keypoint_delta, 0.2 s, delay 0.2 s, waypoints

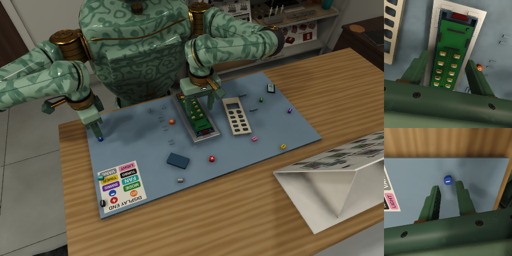R -294 604 478, 0 100 0, -57 0 82, 26. L 26 581 550, 0 100 1, -93 0 -36, 62. Base. Camera 1468, 0 78 63, 100 0 0

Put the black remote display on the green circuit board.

R500500500 L576498547519500517479500484 B500500500
